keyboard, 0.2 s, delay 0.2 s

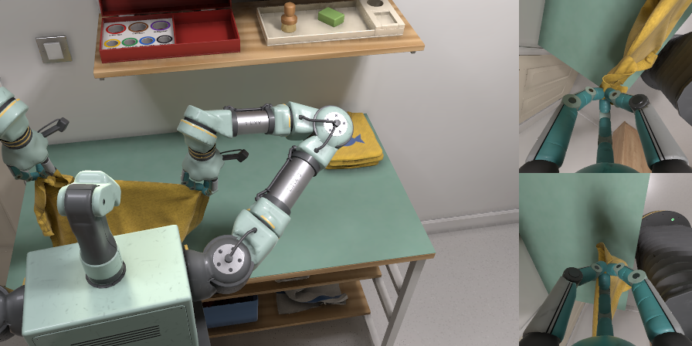R -122 927 892, -3 98 21, -36 18 -92, 1, tips 0 -6 147, 3 7 147, -11 4 141. L -482 837 848, -5 95 30, 93 16 -33, 1, tips 0 6 147, 7 -6 147, -8 -6 147. Base. Camera 1993, 1 70 71, 100 -1 0

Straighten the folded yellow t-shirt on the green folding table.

R> a2 f10 w17 i2 z24 L> a3 f14 w18 i1 z33
